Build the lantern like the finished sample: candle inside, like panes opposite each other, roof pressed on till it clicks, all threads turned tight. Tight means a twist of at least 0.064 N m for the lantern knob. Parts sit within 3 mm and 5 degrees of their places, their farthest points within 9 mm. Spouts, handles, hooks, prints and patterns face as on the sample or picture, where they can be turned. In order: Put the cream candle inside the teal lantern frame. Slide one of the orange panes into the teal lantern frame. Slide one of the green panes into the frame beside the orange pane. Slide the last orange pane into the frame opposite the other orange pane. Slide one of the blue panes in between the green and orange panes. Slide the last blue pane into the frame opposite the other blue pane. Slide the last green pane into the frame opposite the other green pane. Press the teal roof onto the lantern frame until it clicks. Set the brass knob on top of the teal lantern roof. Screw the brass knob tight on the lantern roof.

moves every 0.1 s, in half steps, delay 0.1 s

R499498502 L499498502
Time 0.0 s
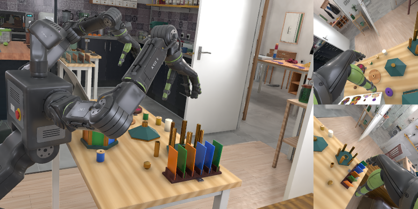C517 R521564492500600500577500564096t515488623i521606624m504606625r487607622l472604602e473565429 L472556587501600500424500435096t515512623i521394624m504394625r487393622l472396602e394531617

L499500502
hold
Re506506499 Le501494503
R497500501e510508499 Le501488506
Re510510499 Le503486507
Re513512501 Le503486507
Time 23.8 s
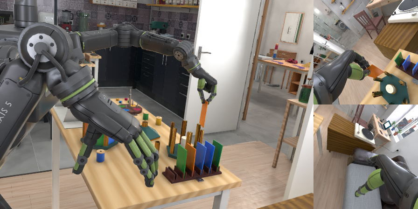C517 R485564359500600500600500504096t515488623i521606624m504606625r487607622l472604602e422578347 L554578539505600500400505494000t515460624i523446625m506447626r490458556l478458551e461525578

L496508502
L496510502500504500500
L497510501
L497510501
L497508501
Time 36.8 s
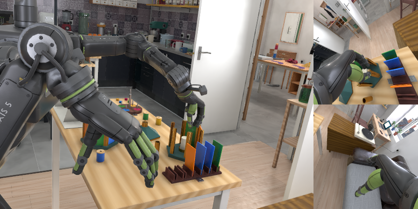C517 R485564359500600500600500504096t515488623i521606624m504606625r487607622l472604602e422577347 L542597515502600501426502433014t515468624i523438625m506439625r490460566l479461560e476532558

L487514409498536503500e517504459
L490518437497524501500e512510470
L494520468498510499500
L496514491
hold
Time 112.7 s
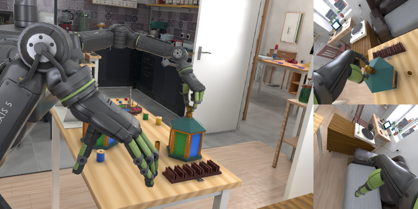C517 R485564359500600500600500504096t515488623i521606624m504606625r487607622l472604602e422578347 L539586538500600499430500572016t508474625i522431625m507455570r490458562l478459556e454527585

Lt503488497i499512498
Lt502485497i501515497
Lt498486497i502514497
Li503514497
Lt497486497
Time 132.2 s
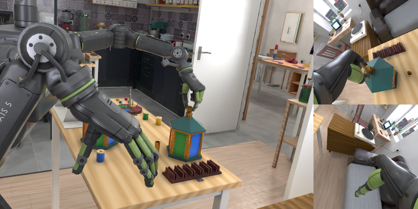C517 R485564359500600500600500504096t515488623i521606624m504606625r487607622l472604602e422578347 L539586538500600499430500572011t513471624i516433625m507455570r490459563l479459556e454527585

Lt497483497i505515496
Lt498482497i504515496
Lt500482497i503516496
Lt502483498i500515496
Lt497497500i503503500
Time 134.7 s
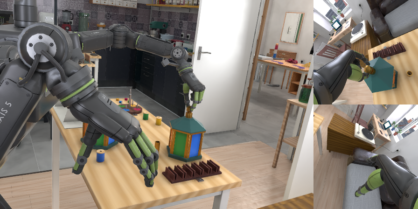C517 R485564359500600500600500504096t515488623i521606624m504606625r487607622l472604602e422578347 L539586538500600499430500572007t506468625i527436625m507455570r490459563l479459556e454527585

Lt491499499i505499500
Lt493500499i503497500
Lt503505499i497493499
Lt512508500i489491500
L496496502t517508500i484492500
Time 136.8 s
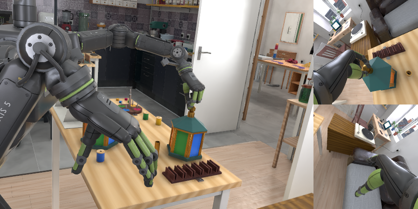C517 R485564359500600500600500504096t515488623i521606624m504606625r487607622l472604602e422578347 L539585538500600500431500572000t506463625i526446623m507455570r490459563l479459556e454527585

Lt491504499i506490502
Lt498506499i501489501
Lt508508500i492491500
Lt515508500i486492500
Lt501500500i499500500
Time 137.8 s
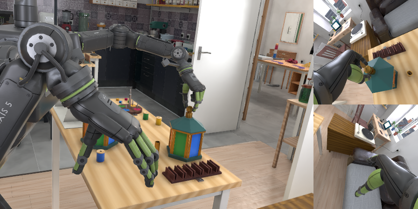C517 R485564359500600500600500504096t515488623i521606624m504606625r487607622l472604602e422578347 L539586538500600500431500572018t513476625i517429626m506456573r490460565l479460558e455527585

Li498496499
Ll500501501
hold
Ll500500501
hold
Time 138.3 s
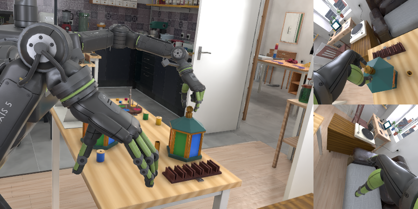C517 R485564359500600500600500504096t515488623i521606624m504606625r487607622l472604602e422578347 L539586538500600500431500572026t515482624i515425625m506456574r490460566l478461559e455527585

L497488501
L497474501
L494448501
L489424503e490466501
L463420510
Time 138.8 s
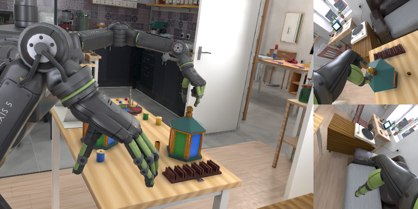C517 R485564359500600500600500504096t515488623i521606624m504606625r487607622l472604602e422578347 L539578538500600499431500572026t515482624i515425625m506456574r490460566l478461559e454525585

L434430518
L418446522
L416462521
L433476517
L458486511e467498515
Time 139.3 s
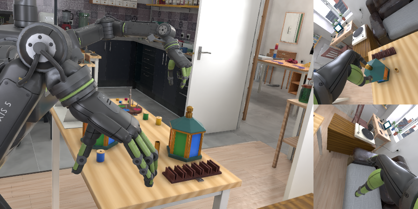C517 R485564359500600500600500504096t515488623i521606624m504606625r487607622l472604602e422578347 L521563543501600500430501572026t515482624i515425625m506456574r490460566l478460559e439520593

L481492504
L493496500
hold
hold
hold
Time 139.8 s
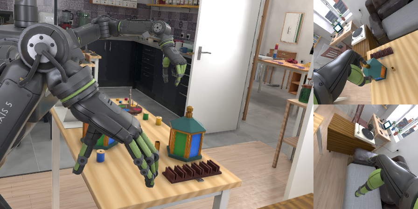C517 R485564359500600500600500504096t515488623i521606624m504606625r487607622l472604602e422578347 L517562544500600500431500572026t515482624i515425625m506456574r490460566l478460559e434520596

hold
hold
hold
hold
hold
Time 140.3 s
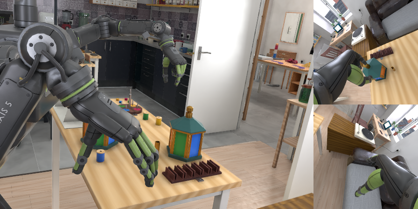C517 R485564359500600500600500504096t515488623i521606624m504606625r487607622l472604602e422578347 L517562544500600500431500572026t515482624i515425625m506456574r490460566l478460559e434520596

hold
hold
hold
hold
hold
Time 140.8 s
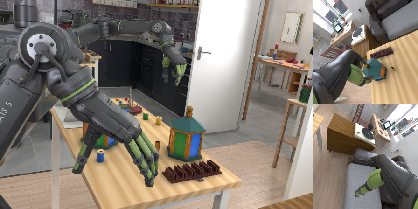C517 R485564359500600500600500504096t515488623i521606624m504606625r487607622l472604602e422578347 L517562544500600500431500572026t515482624i515425625m506456574r490460566l478460559e434520596

done
